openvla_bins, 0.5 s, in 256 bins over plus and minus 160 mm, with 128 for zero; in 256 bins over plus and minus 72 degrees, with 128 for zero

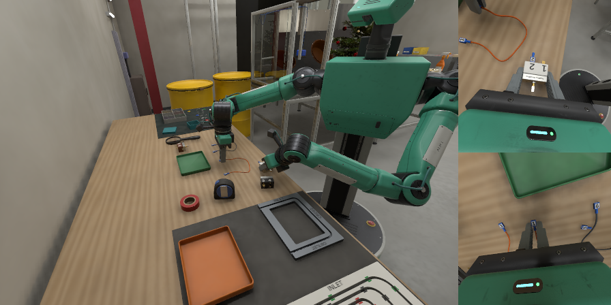R -28 26 879, -1 89 46, -25 -45 86, 9. L 154 56 830, -28 33 90, 90 -24 37, 45. Camera 479, -4 -87 -48

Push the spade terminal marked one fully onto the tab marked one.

192 117 133 125 48 85 0 128 128 128 128 128 128 72
